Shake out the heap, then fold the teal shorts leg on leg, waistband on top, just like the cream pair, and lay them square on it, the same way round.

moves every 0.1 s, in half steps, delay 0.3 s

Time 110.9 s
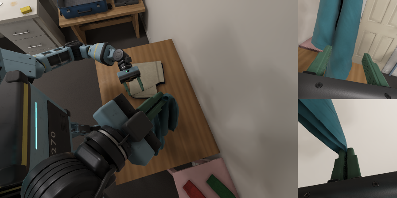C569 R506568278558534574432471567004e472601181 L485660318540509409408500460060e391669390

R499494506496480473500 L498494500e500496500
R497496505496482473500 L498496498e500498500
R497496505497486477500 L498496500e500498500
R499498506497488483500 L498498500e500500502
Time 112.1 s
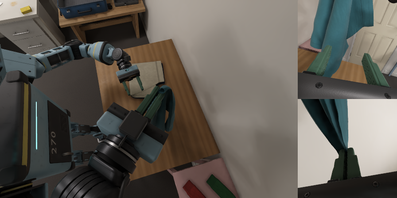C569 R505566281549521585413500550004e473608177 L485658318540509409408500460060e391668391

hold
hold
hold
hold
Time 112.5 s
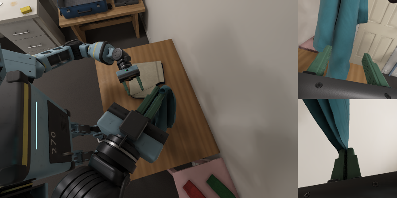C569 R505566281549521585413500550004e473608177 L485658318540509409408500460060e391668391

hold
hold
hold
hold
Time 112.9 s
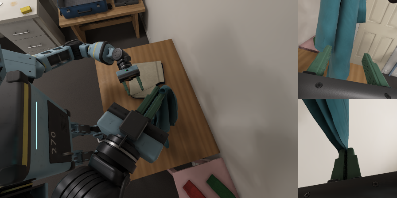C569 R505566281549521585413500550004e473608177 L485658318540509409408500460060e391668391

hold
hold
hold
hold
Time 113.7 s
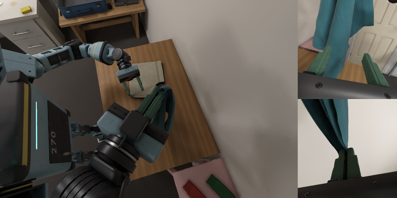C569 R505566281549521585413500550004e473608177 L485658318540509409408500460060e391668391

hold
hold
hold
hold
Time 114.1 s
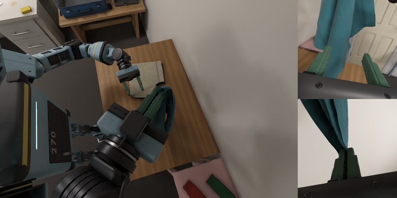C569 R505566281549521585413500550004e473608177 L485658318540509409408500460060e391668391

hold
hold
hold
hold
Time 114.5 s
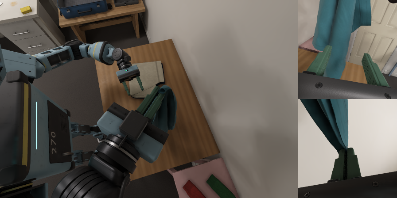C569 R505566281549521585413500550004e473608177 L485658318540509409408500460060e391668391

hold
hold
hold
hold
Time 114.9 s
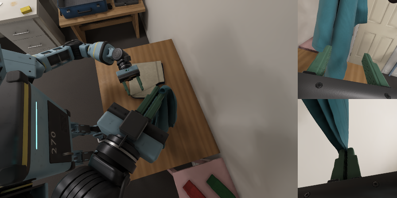C569 R505566281549521585413500550004e473608177 L485658318540509409408500460060e391668391

hold
hold
hold
hold
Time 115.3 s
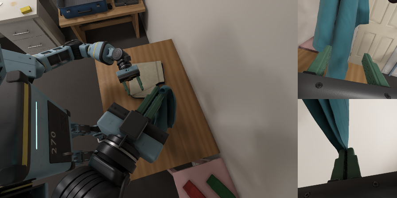C569 R505566281549521585413500550004e473608177 L485658318540509409408500460060e391668391

hold
hold
hold
hold
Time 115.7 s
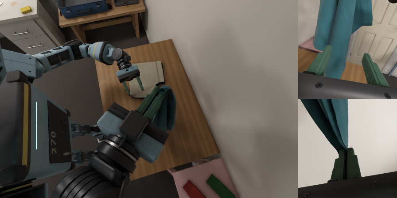C569 R505566281549521585413500550004e473608177 L485658318540509409408500460060e391668391

hold
hold
hold
hold
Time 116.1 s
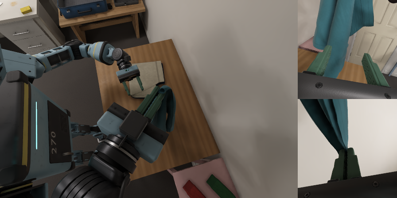C569 R505566281549521585413500550004e473608177 L485658318540509409408500460060e391668391

hold
hold
hold
hold
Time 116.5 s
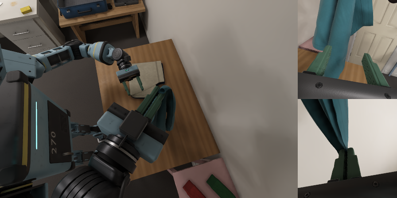C569 R505566281549521585413500550004e473608177 L485658318540509409408500460060e391668391

hold
hold
hold
hold
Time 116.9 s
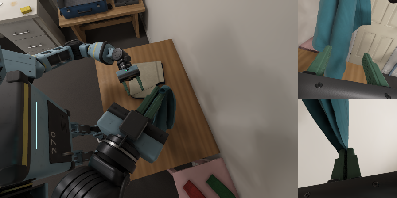C569 R505566281549521585413500550004e473608177 L485658318540509409408500460060e391668391

hold
hold
hold
hold
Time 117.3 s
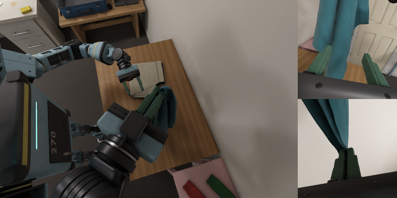C569 R505566281549521585413500550004e473608177 L485658318540509409408500460060e391668391

hold
hold
hold
hold
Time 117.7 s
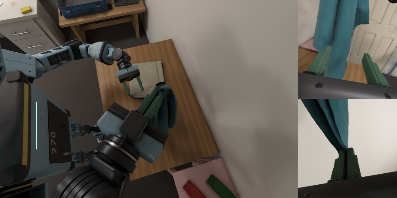C569 R505566281549521585413500550004e473608177 L485658318540509409408500460060e391668391

hold
hold
hold
hold
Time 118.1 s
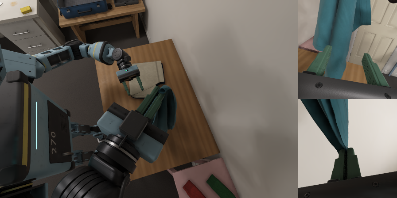C569 R505566281549521585413500550004e473608177 L485658318540509409408500460060e391668391

hold
hold
hold
hold
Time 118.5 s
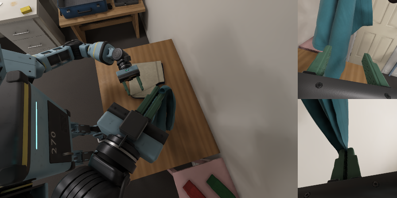C569 R505566281549521585413500550004e473608177 L485658318540509409408500460060e391668391

hold
R506500501500506500500 L498500500500496500500
R512498502498514500500 L498500498498494498503
R513498505500518500500 L496500497498490498500
R515498505500522500500 L495500497498488500500
R517498506500524500500 L495500495498486500500
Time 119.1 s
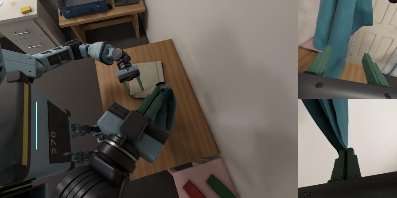C569 R506566281553521582416500554004e473606178 L485658317542509410409500458060e390668391

R517496506500526500500 L495500495498486498500
R517500506498528500500 L495502493498486498500
R518500504498528500500 L495502493498484500503
R518500504500526500500 L495502493498484500500
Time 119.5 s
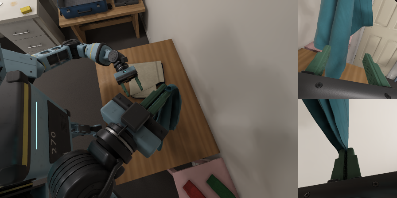C569 R510566282564522573425499566004e474603182 L484658316550507413413500450063e386668393

R516498503500526500500 L495500493500486500500
R514498503500526500500 L496502491500486500500
R514498503500526500500e494472529 L496502491498484498500e496468518
R514500503500528502500 L498504489498484498500e505448524
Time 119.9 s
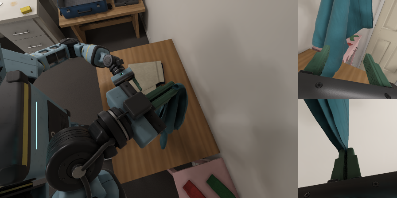C569 R514566283578522559440500580004e474598188 L483659315559506420420500441066e383666395

R512498500500526502500 L495500487498488498504
R510500500498522500500 L488494477496494497500e524420521
R510502500498520500500 L490496480496496499500e529416516
R508498502500518500500 L498506500500488502500e526418512
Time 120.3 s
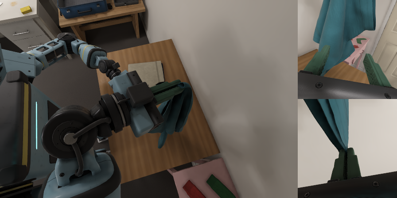C569 R517566284588524542457499590004e472593195 L482659313568505427427501432066e384656400

R510502502500520500500 L498510502500486502500
R508500502500524500500 L496506497500484500500
R508508502498526500500 L494506491500486500500
R508516500500526500500 L496506489500486500500
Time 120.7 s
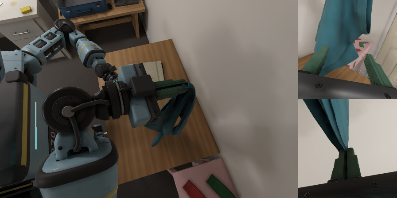C569 R519567284593524526473500596004e471590201 L481659311575503433433500425070e389640403

R506526499500528500500 L497508487500484500500e529484490
R506534499500528500500 L497506485500484500500
R506538501500524502500 L497506487500486500500
R504538501500522502500 L497506487500488500500
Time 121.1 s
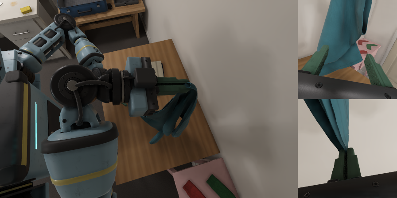C569 R521570284597525507493500600004e470588210 L480661309582503443443500418070e394636401

R502532498500520500500 L496504489500490500500
R502528500500516500500 L496504489500492500500
R502516500500510500500 L499504494500494500500
hold
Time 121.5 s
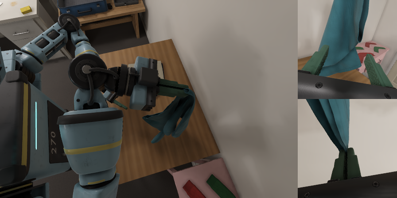C569 R522578284596526490510500599004e470590217 L479662306587503451451500413070e400636399

hold
hold
hold
hold
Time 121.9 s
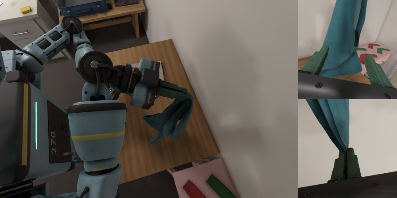C569 R523580284595526486515500599004e470591219 L479662305588503453453501412070e401636398

hold
hold
hold
hold
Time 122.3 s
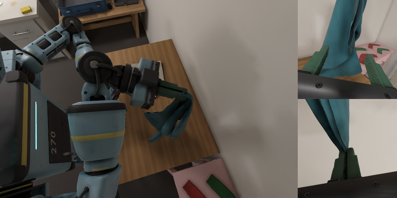C569 R523580284595526486515500599004e470591219 L479662305588503453453501412070e401636398

hold
hold
hold
hold
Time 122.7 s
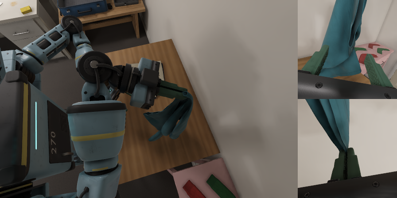C569 R523580284595526486515500599004e470591218 L479662305588503453453501412070e401636398

hold
hold
hold
hold
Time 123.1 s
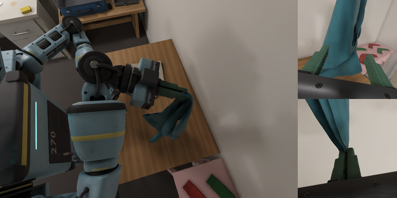C569 R523580284595526486515500599004e470591218 L479662305588503453453501412070e401636398

hold
hold
hold
hold
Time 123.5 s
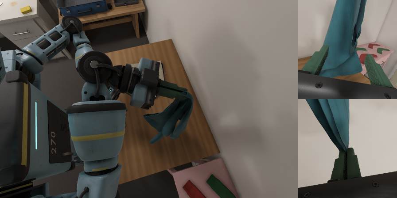C569 R523580284595526486515500599004e470591218 L479662305588503453453501412070e401636398

hold
L509502488500502502495
L520502473502504502486
L529504461501504504500
L534504456501504504495
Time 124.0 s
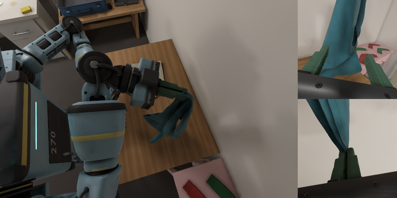C569 R523580284596526486515500599004e470591218 L480663305588503452452500412068e402636397

L531504459502504502500
L523502468502504502500
L512502482
hold
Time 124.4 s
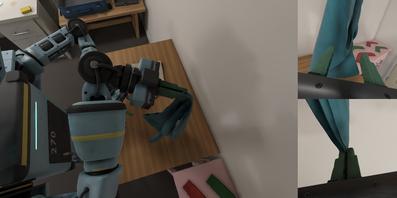C569 R523580284595526486515500599004e470591218 L487664296586506450450500414050e412636391

hold
hold
hold
hold
hold
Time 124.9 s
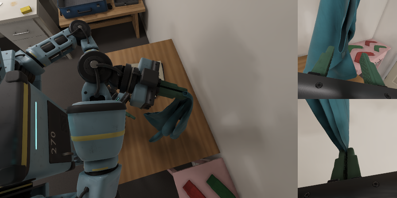C569 R523580284596526486515500599004e470591219 L488664294586507449449500414050e414635389

hold
hold
hold
hold
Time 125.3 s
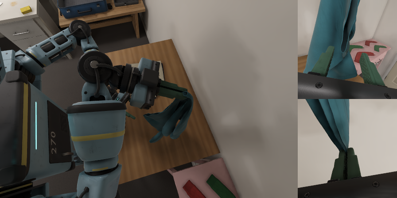C569 R523580284595526486515500599004e470591218 L488664294586507449449500414050e414635389

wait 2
L514502491500500500497
L528504483500500500495
L535506479
L532506482
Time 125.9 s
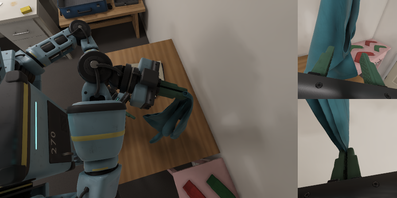C569 R523580284596526486515500599004e470591218 L491664293586507449449500414045e415635388

L519502490
L505500497
hold
L500500500500500500460
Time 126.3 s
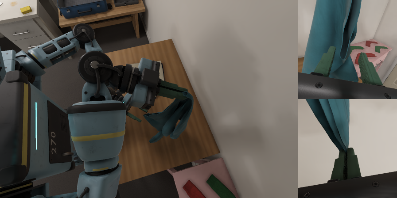C569 R523580284595526486515500599004e470591218 L496665290586507449449500414045e420636384

L500500500500500500460
L500500500500500500463
hold
hold
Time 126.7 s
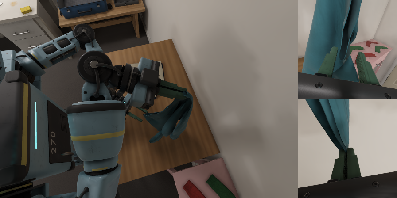C569 R523580284595526486515500599004e470591218 L496665289586507449449500414016e420636384

hold
hold
hold
hold
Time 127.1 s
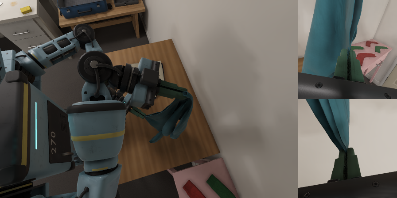C569 R523580284596526486515500599004e470591218 L496665290586507449449500414003e420636384

hold
hold
hold
hold
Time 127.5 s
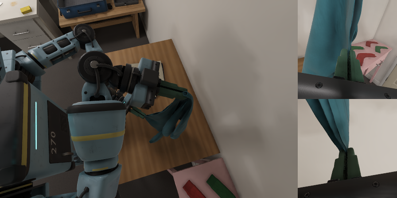C569 R523580284595526486515500599004e470591218 L496665290586507449449500414003e420636384

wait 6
L500500500500500500532
hold
hold
hold
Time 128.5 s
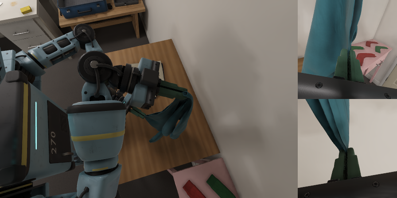C569 R523580284595526486515500599004e470591218 L496665290586507449449500414003e420636384

hold
hold
L505498497
L514496491
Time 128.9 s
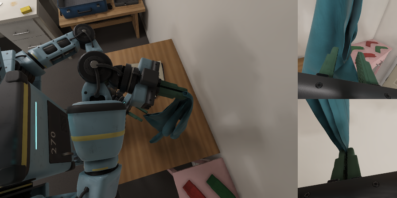C569 R523580284595526486515500599004e470591218 L496665290586507449449500414035e420636384

L522492484
L524492483
L519494486
L509498494
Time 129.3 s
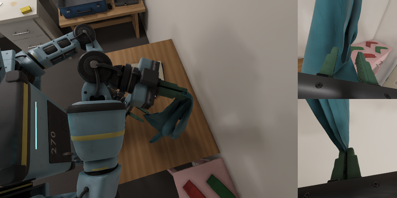C569 R523580284595526486515500599004e470591218 L500664287586507449449500414035e422636382

hold
hold
L500500500500500500465
hold
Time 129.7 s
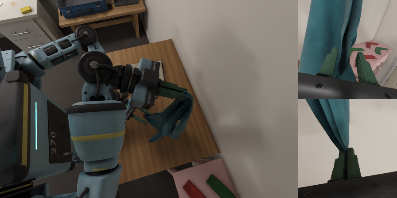C569 R523580284596526486515500599004e470591218 L502663286586507449449500414035e424635380

L500500500
hold
hold
hold
hold
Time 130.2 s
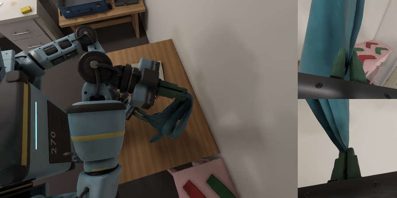C569 R523580284595526486515500599004e470591218 L502663286586507449449500414003e424635380

hold
hold
hold
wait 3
R499500496505500503500 L498492502502508498500
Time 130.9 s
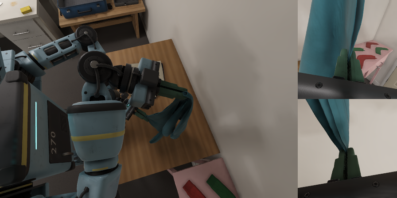C569 R523580284595526486515500599004e470591218 L502663286586507449449500414003e424635380

R497502493511502506500 L495480503505516495500
R498502489516504510500 L493470505506520491500
R499504487520506512500 L488466508506524489500
R499504484523506515500 L487460512509530488500
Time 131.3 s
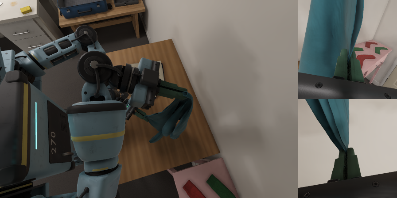C569 R523580283595528487515497599004e471591218 L501662286584507446446502416003e422634382

R499504484523506515500e500496488 L485458515511532488500
R499504484523506515500e496486481 L484458517511530488500
R497502483523506515500e494484478 L483458521511528488500
R498502479525506516500e497486475 L484458529516524491500
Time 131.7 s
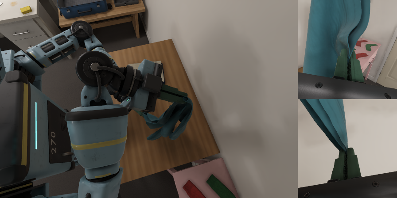C569 R523581281591540489519483597004e471592216 L499654288572504431431511429003e416634388

R500502480527508516500e497488475 L482460535524520493500
R503504478527508516500e496488471 L482456537530518494500
R501500476527506516500e498494469 L483454541530518492500
R501504474529506518500e501498467 L483456543530518494500
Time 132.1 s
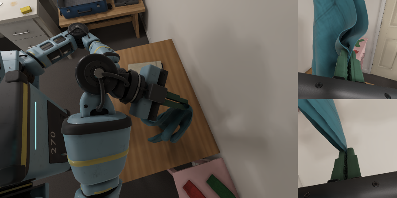C569 R522582277585552493527469591004e471589211 L496645293557508418419523446003e409639393

R501506476529506518500e501498467 L483456543529516496500
R501502476527506516500e501500467 L487452542531508496500
R499502475525506516500 L492452539533502497500
R497506475525506516500 L496454540533496497500
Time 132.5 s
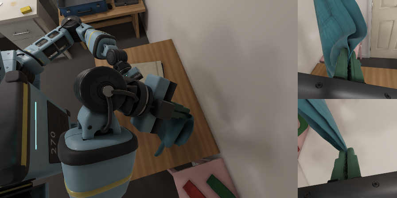C569 R523583271577564501537454581004e470588204 L492635303547524415415537464003e405630396

R497510475527508516500 L498452540533492499500
R497512475527508516500 L498452538535492499500e489428496
R497512475525506516500 L497452534535492499500
R497512475523506515500 L499450533533488499500
